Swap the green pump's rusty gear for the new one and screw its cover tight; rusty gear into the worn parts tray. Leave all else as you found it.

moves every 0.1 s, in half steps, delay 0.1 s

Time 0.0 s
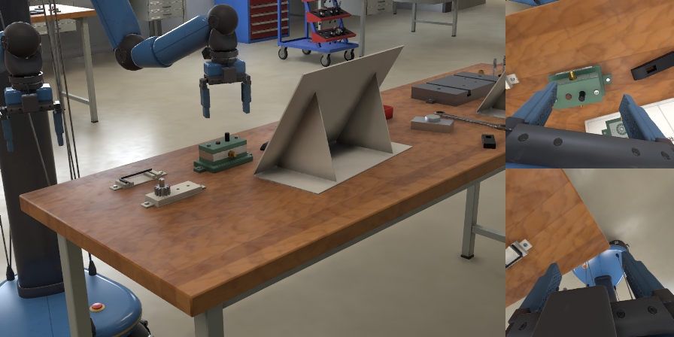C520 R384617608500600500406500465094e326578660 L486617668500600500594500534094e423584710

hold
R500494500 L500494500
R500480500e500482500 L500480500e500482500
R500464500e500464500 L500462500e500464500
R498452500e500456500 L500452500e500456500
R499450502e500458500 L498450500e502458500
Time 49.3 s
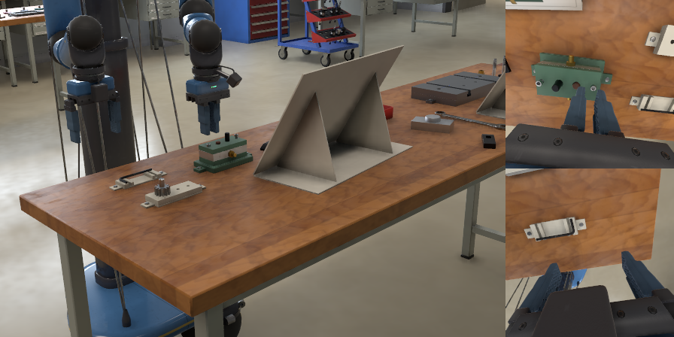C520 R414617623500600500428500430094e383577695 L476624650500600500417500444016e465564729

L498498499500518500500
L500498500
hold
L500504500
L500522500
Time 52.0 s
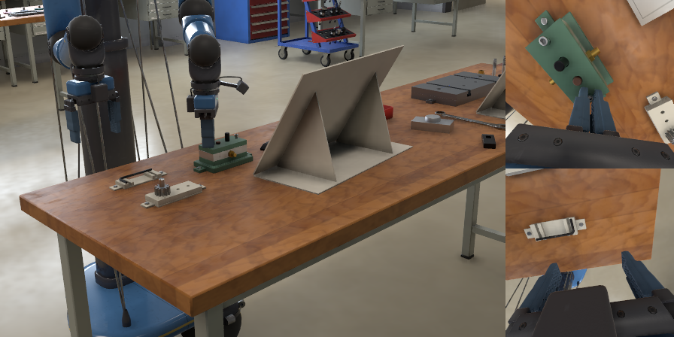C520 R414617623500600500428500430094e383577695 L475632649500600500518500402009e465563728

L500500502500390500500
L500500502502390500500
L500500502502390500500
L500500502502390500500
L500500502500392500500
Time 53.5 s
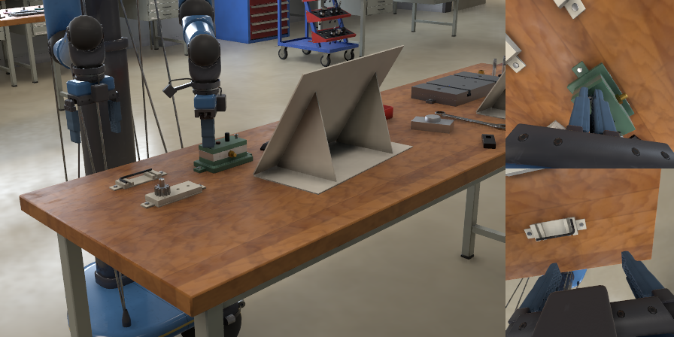C520 R414617623500600500428500430094e383577695 L475632649500600500483500599009e465563728

L500500502500390500500
L500500502500390500500
L500500502500390500500
L500500500500392500500
L500500500500398500510
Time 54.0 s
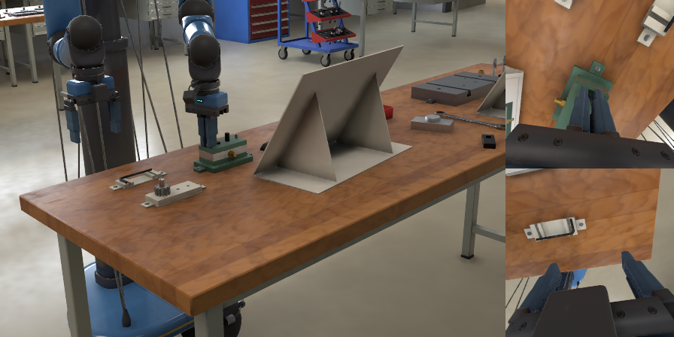C520 R414617623500600500428500430094e383577695 L475632649500600500411500545009e465564728

L500500500500436500506
hold
hold
hold
L500498500500500500500
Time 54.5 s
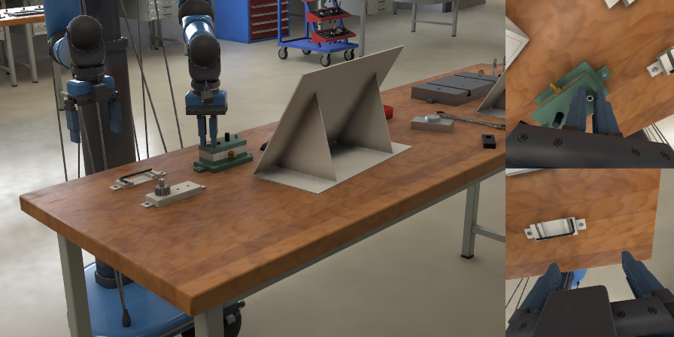C520 R414617623500600500428500430094e383577695 L475632650500600500400500508015e465564728

L500498500500508500500
L500498500500546500500
L500500500500588500500
L500500500500606500500
L500500500500608500500
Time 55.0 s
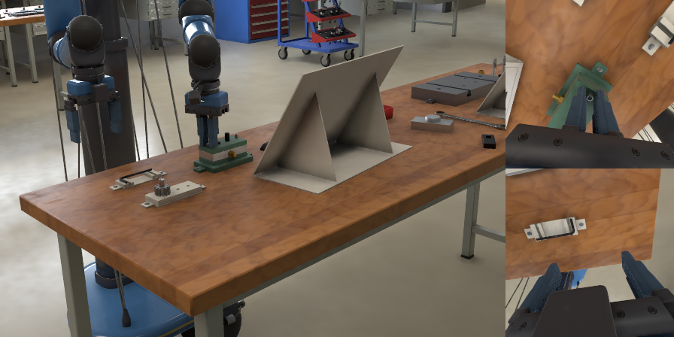C520 R414617623500600500428500430094e383577695 L475632649500600500419500559015e465563728

L500498500500610500500
L498498500500610500500
L498500500500610500500
L500500500500610500500
L500500502500608500500
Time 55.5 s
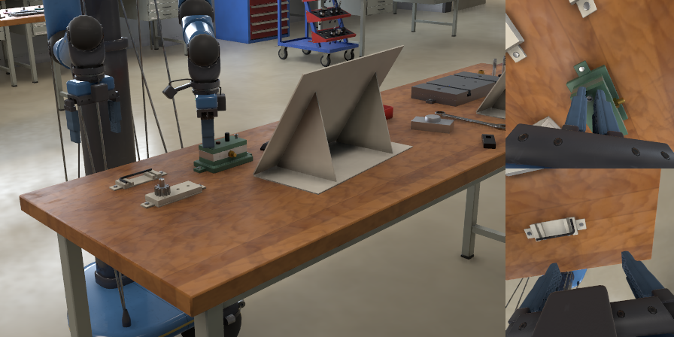C520 R414617623500600500428500430094e383577695 L475632649500600500500500600015e464564728

L500500500500610500500
L500500500500610502500
L500498500500608502500
L500498502500608500500
L500500500500610500500
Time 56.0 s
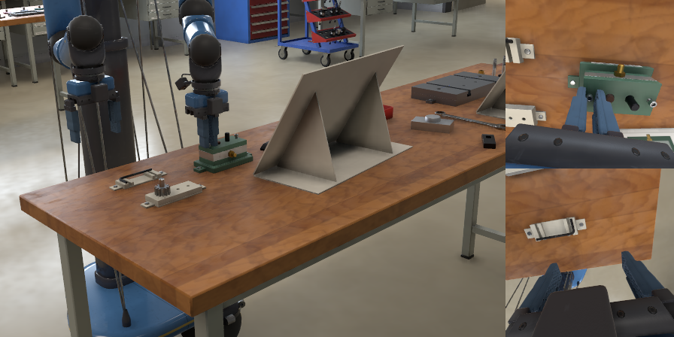C520 R414617623500600500428500430094e383577695 L475632649499600500586501551015e465563728

L500500500500610500500
L500498500500610500500
L499500502500610500500
L498500500498610500500
L500500500498610500500
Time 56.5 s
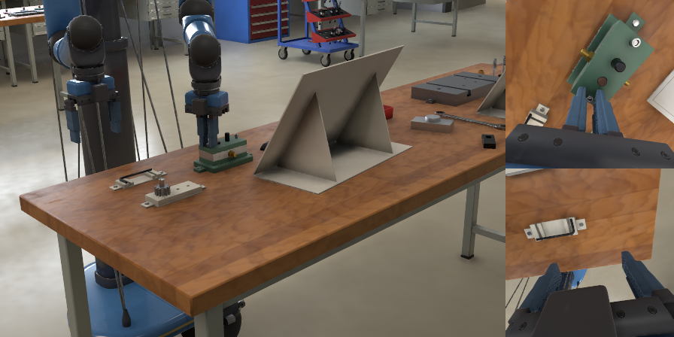C520 R414617623500600500428500430094e383577695 L475632650500600500587501451015e465563728

L500500500500610500500
L500500500500610500500
L500500500500610500500
L500500502500608500500
L500498500500610500500
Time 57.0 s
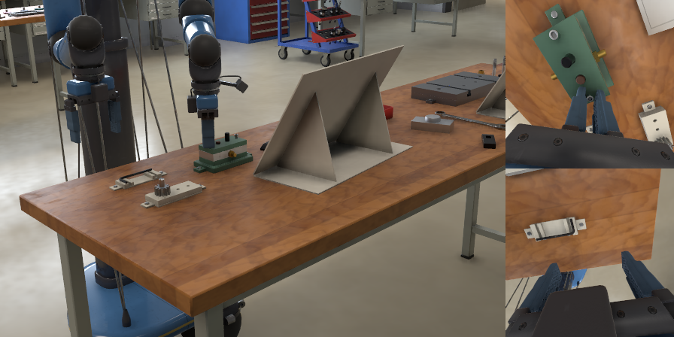C520 R414617623500600500428500430094e383577695 L475632650500600501491501400015e465563728

L500498500500610500500
L500500500498608500485
L500500500498610500500
L500500502500602500500
L500498500500564500500
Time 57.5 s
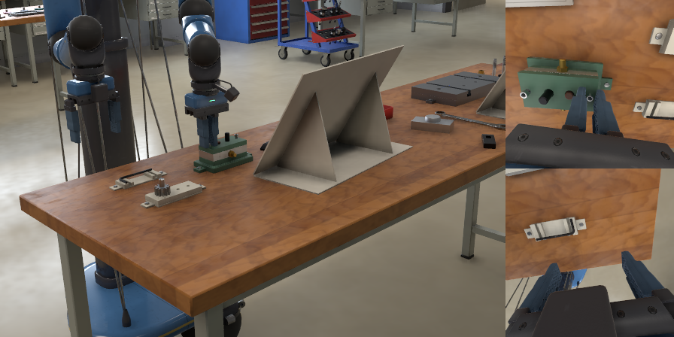C520 R414617623500600500428500430094e383577695 L475632650500600500410500456011e465563728

hold
hold
hold
hold
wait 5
L500498500500454500500
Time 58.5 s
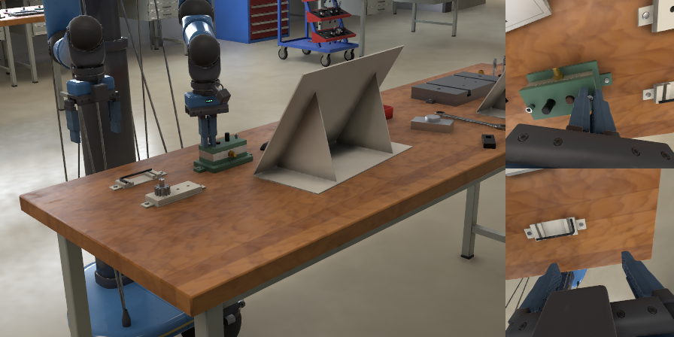C520 R414617623500600500428500430094e383577695 L475632650500600500406500465009e465563728

L500498500500408500500
L500498500500392500500
L500498500500390500500
L500498500500390500500
L500498500500392500500
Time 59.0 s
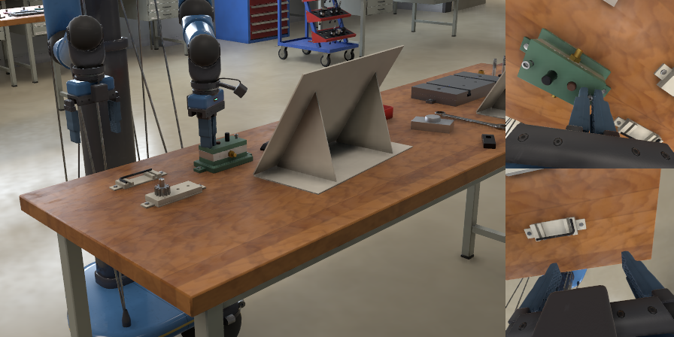C520 R414617623500600500428500430094e383577695 L475632649500600500476500403009e465563728

L500498500502392500500
L500498502502390500500
L500498502500390500500
L500498502500390500500
L500498502502390500500
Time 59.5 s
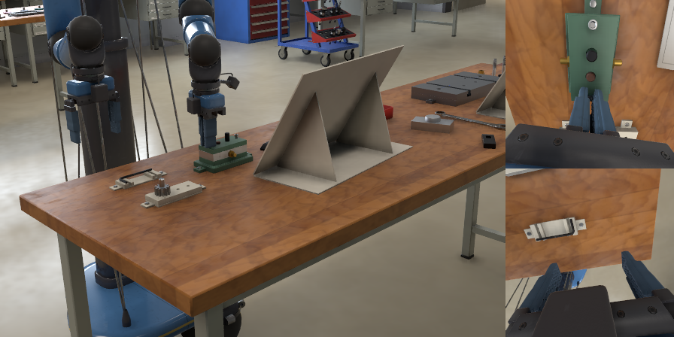C520 R414617623500600500428500430094e383577695 L475632649499600500572500430009e465563728

L500498502502390500500
L500498502500390500500
L500498502500392500500
L500498502502390500500
L499498502502390500500
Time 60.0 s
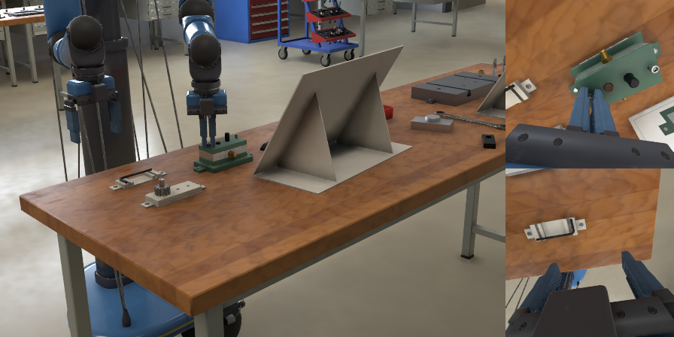C520 R414617623500600500428500430094e383577695 L475632649500600499599501517009e465563728

L499498502500390500500
L499498502500390500500
L499498502500390500500
L499498502500392500500
L499498502500392500500
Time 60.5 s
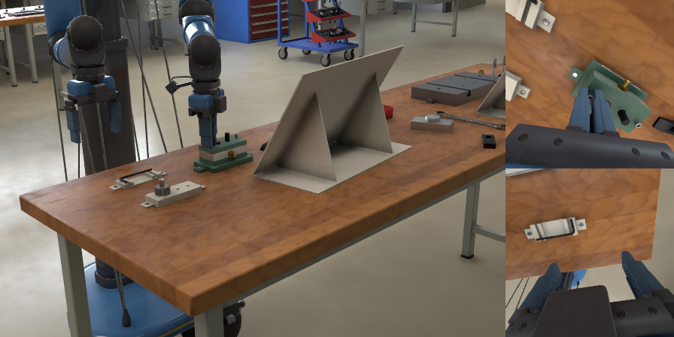C520 R414617623500600500428500430094e383577695 L475632649500600499525501597009e465564728

L498498500500390500500
L498498500500390500500
L498498500500390500500
L498498500500390500500
L498498500500390500500
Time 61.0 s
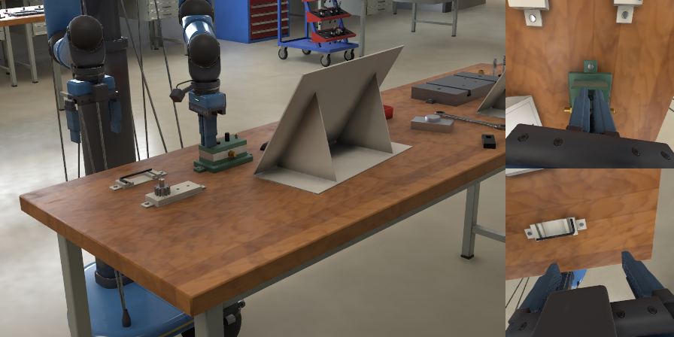C520 R414617623500600500428500430094e383577695 L475632649501600500436501577009e464563728

L500498500500390500500
L500498500500398500510
L500498500500438500506
L500498500500478500500
hold
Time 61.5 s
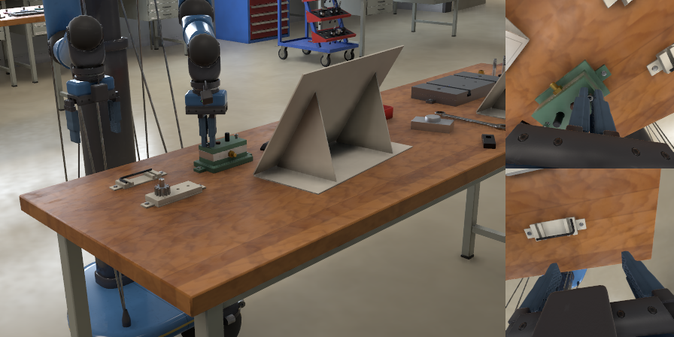C520 R414617623500600500428500430094e383577695 L475632650500600500400500508013e465563728

L500498500500508500500
L500500500500548500500
L500500500500588500500
L500500500500606500500
L498500500500610500500
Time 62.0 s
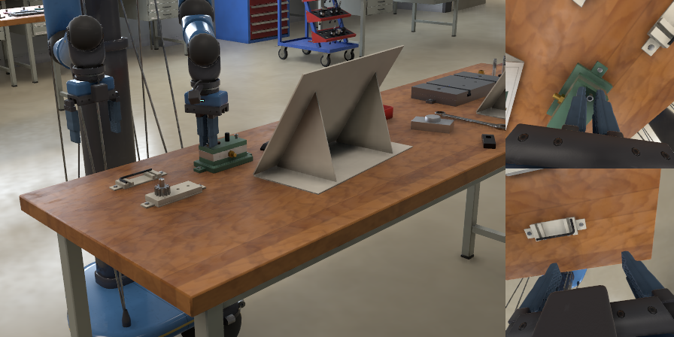C520 R414617623500600500428500430094e383577695 L475632649501600500419501559015e464563728

L499500502500610500500
L500498502500610502500
L500498500500610502500
L500500500498608500500
L500500500498610500500
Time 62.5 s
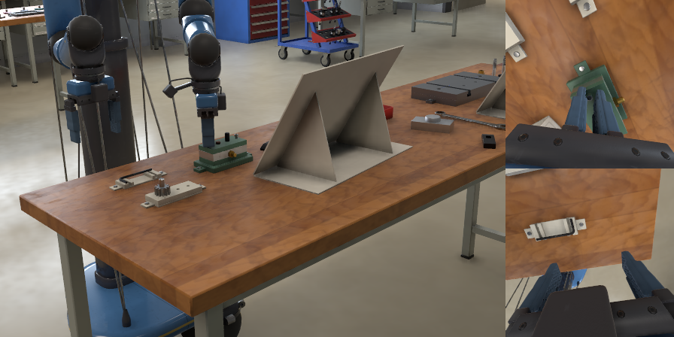C520 R414617623500600500428500430094e383577695 L475632649500600500500500600015e465563728

L500498500500610500500
L500498500500610500500
L500500500500610500500
L500500500500610500500
L500498500500608500500
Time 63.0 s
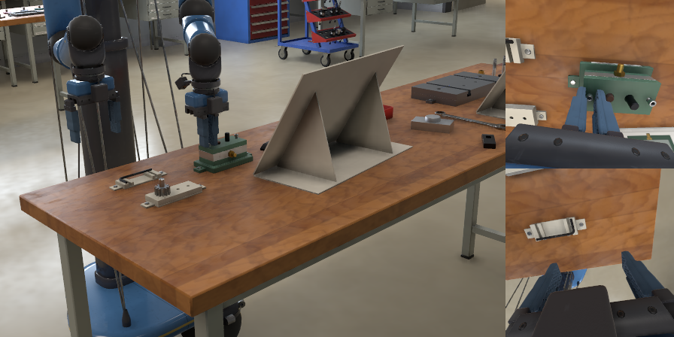C520 R414617623500600500428500430094e383577695 L475632649500600500586501550015e465564728

L500500500500610500500
L500500500500610500500
L500500500500608500500
L499500502500610500500
L499500502500610500500
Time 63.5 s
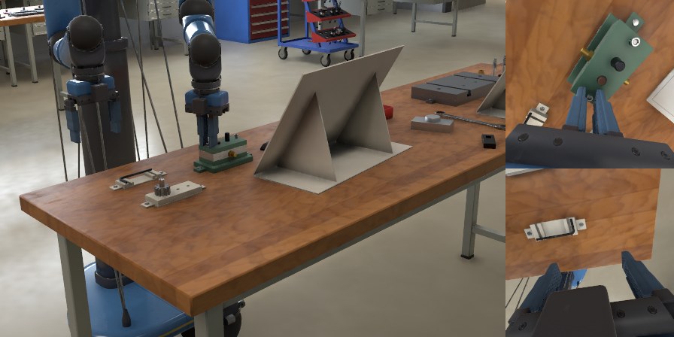C520 R414617623500600500428500430094e383577695 L475632649500600500581501442015e465563728

L500500500500610500500
L500498500500610500500
L500498500500610500500
L500500500498608500500
L500500500498608500500
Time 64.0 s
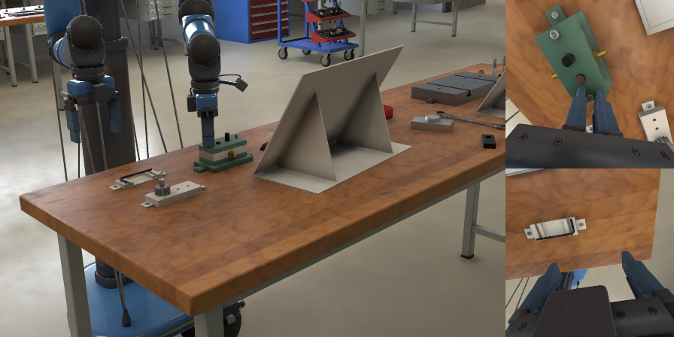C520 R414617623500600500428500430094e383577695 L475632649500600500491500400015e465563728

L500500502500610500500
L500500500500610500485
L500500500500610500500
L500498500500602500500
L500498500500564500500
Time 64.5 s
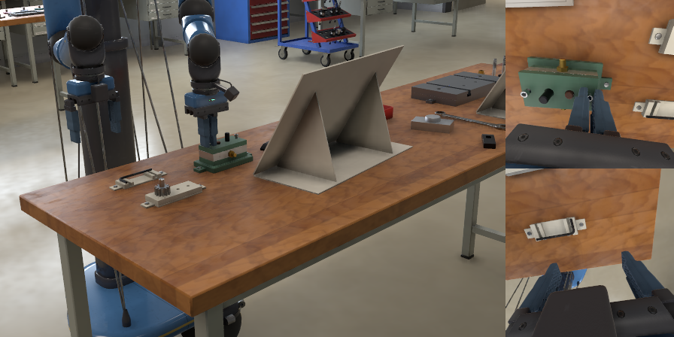C520 R414617623500600500428500430094e383577695 L475632649500600500415501448009e465563728

hold
hold
hold
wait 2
L500498500500454500500
L500498500500408500500
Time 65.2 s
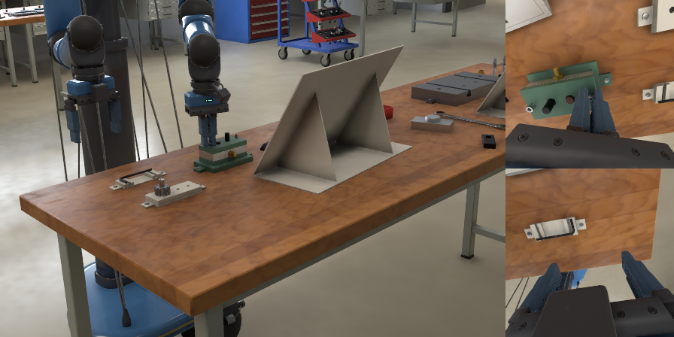C520 R414617623500600500428500430094e383577695 L475632649500600500406501465008e465563728

L500498500500392500500
L500498500500390500500
L500498500500390500500
L500498500500390500500
L500498500500390500500
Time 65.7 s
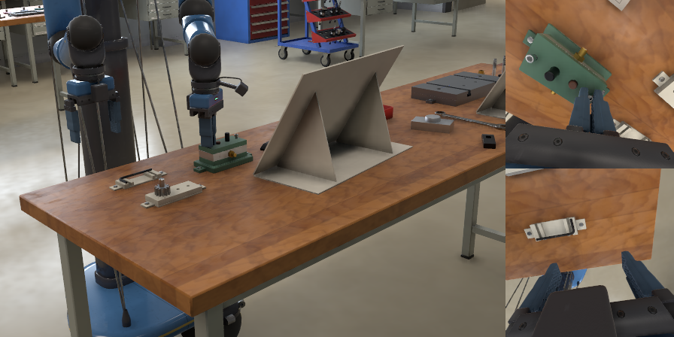C520 R414617623500600500428500430094e383577695 L475632649500600500476500403008e465563728

L500498500502392500500
L500498502502390500500
L500498502500390500500
L500498502500392500500
L500498502502390500500
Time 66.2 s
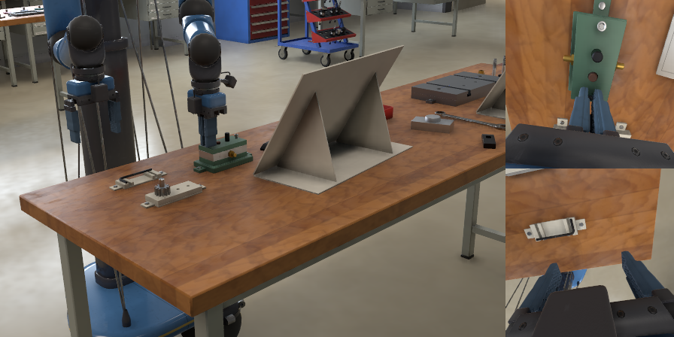C520 R414617623500600500428500430094e383577695 L475632649499600500572500431008e465563728

L500498500502390500500
L500498500500390500500
L500498502500390500500
L500498502500392500500
L500498502502390500500
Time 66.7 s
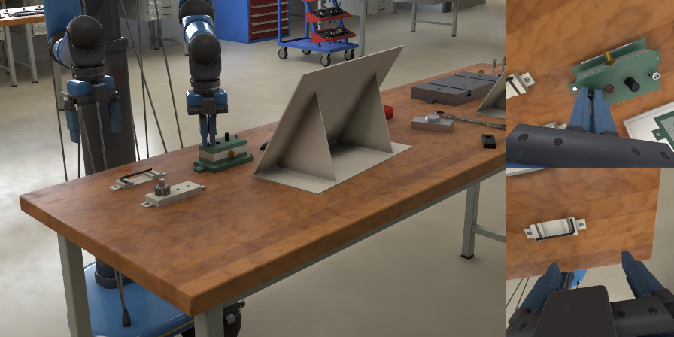C520 R414617623500600500428500430094e383577695 L475632649499600500596501527008e465563728

L500498502502390500500
L500498500500390500500
L500498500500390500500
L500498500500390500500
L500498500500392500500
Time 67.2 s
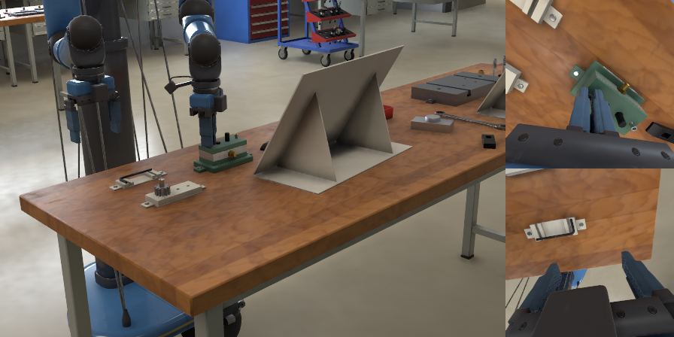C520 R414617623500600500428500430094e383577695 L475632649500600500514500599008e465563728

L500498500500392500500
L500498500500390500500
L500498500502390500500
L500498500502390500500
L500498500500390498500
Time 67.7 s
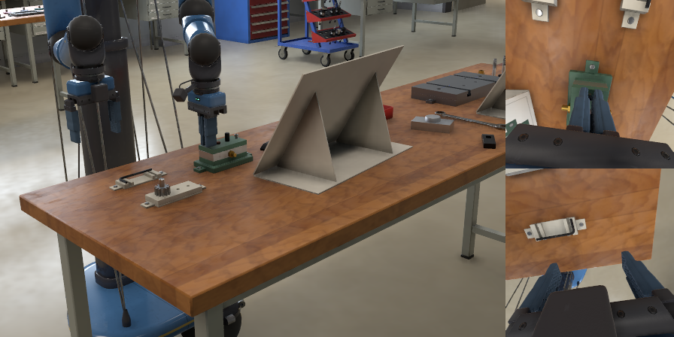C520 R414617623500600500428500430094e383577695 L475631649500600500429500570008e465563728

L500498500500398498510
L500498500500436500506
hold
hold
hold
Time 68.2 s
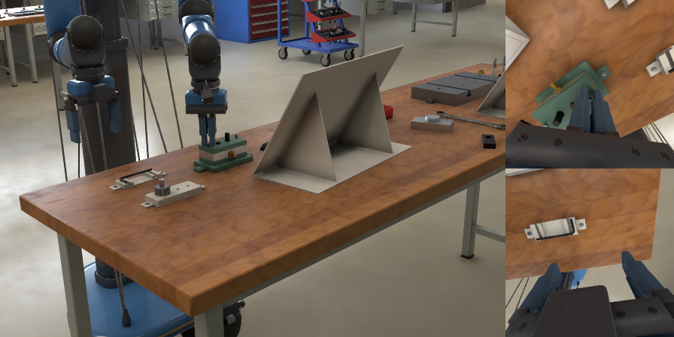C520 R414617623500600500428500430094e383577695 L475631649500600500400500507015e465563728

hold
L500500502500508500500
L500500502500546500500
L500500500500586500500
L498500500500606500500
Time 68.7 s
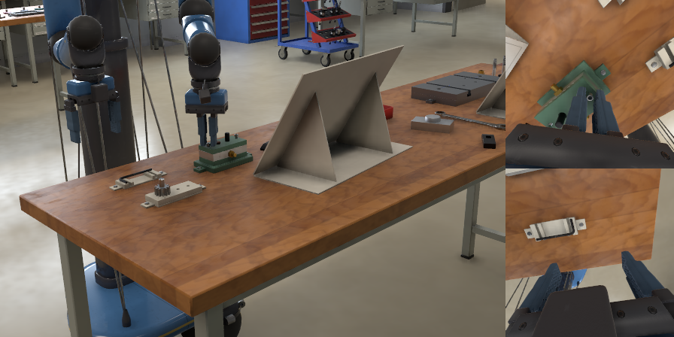C520 R414617623500600500428500430094e383577695 L475631649500600500403500523014e465563728

L498500500500610500500
L500500500500610500500
L500500500500610500500
L500498500500610500500
L500498500500610502500
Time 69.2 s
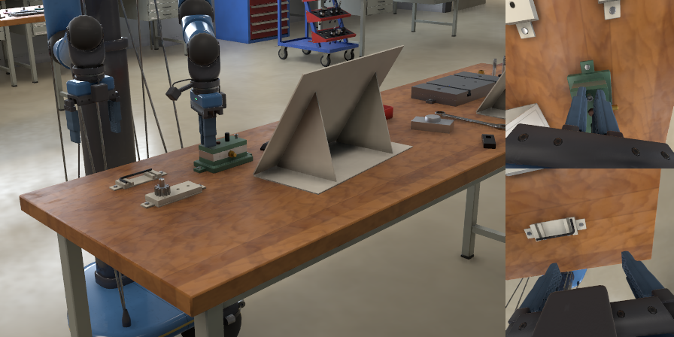C520 R414617623500600500428500430094e383577695 L475631649501600500479500598014e464563728

L500500500500610502500
L500500500498608500500
L500500502498610500500
L500500502500610500500
L500498500500608500500
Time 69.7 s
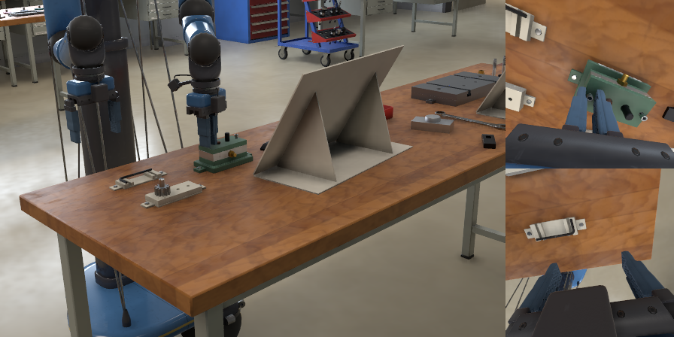C520 R414617623500600500428500430094e383577695 L475631649500600499567501574014e465564729

L500498500500610500500
L500500500500610500500
L500500500500610500500
L500498500500610500500
L498500500500610500500
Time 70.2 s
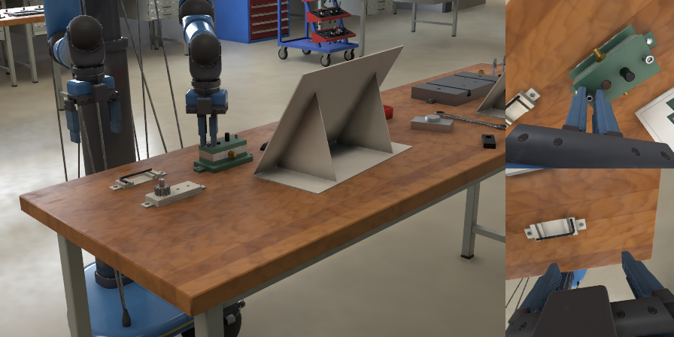C520 R414617623500600500428500430094e383577695 L475631649499600500598501480014e465563728

L498500500500608500500
L500500500500608500500
L500500502500610500500
L500500502498610500500
L500500500498610500500
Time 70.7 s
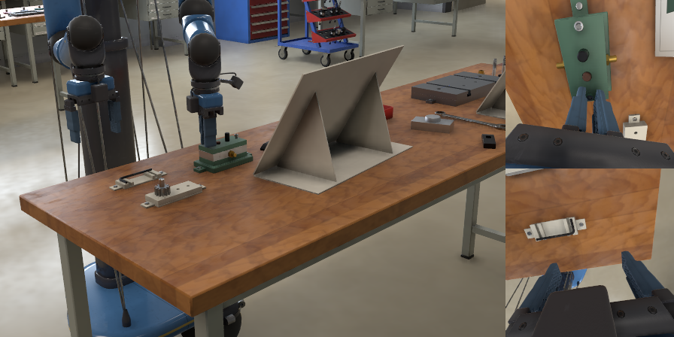C520 R414617623500600500428500430094e383577695 L475631649500600501532501405014e465563728

L500498500500610500500
L500498500500610500500
L500500500500608500486
L500500500500608500500
L500500500500602500500
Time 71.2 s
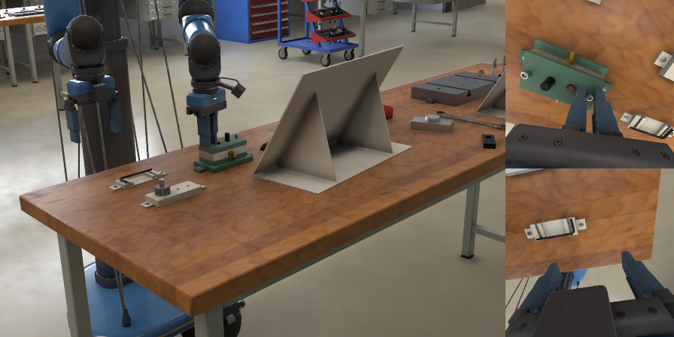C520 R414617623500600500428500430094e383577695 L475631649500600501434501425014e465563728

L500500502500564500500
L500500500500522500500
hold
hold
hold
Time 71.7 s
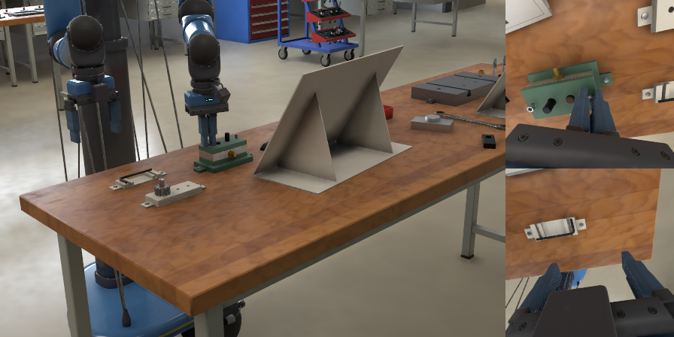C520 R414617623500600500428500430094e383577695 L475631649500600501406501465009e465563728

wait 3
L500500502
hold
hold
L499500502500454500500
L499500502500408500500
L499500502500392500500
L499500502500390500500
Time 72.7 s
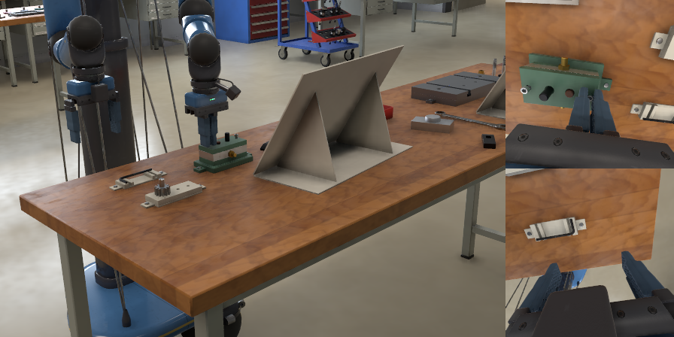C520 R414617623500600500428500430094e383577695 L475631649500600500439500421009e465563728

L499500502500390500500
L499500502500390500500
L499500502500390500500
L499500502500390500500
L499500502500390500500
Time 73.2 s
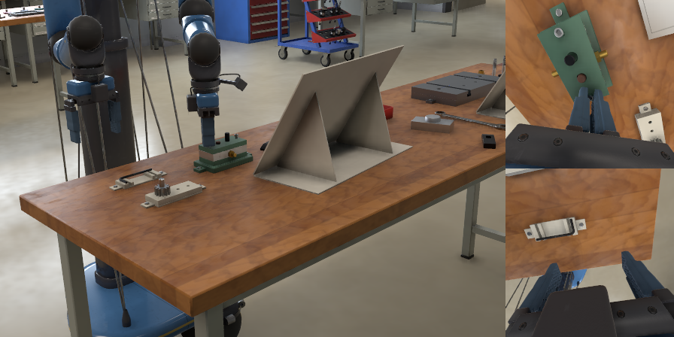C520 R414617623500600500428500430094e383577695 L475631649500600500528500404009e465563728

L499500502502390501500
L499500502500390502500
L499500502500390500500
L499500502502392500500
L499500502502392500500
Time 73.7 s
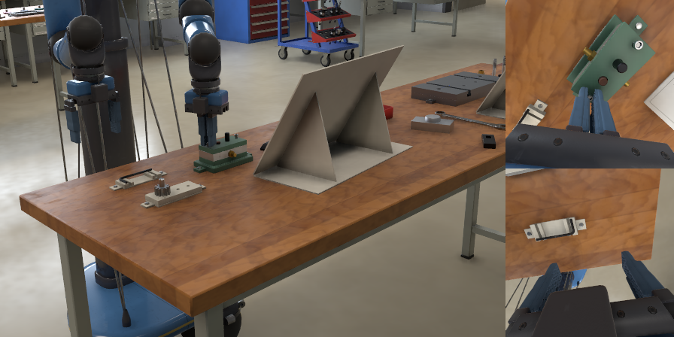C520 R414617623500600500428500430094e383577695 L475631649500600500597500476009e465564729

L499500502500390500500
L499500502500390500500
L499500502500390502500
L499500502500392502500
L499500502500390500500
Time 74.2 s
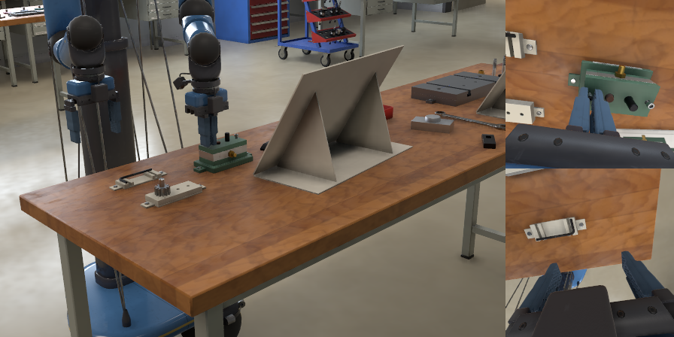C520 R414617623500600500428500430094e383577695 L475631649500600499562501579009e465564729

L499500502500390500500
L499500502500390500500
L500500502500392500500
L500500502500392502500
L500500502500390502500
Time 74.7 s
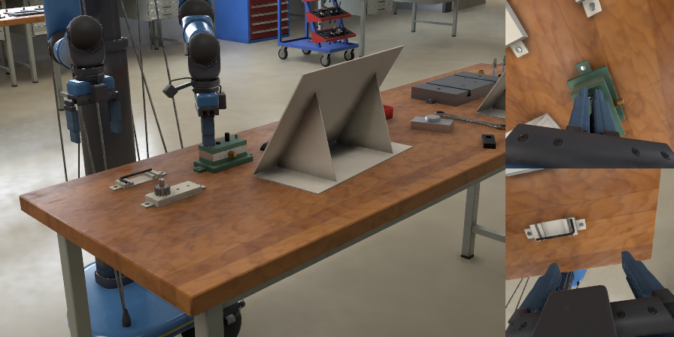C520 R414617623500600500428500430094e383577695 L475631649500600499464501593009e465564729

L500500502502390500500
L499500502502390500500
L499500502500390500500
L499500502500398500510
L500500502502436500506
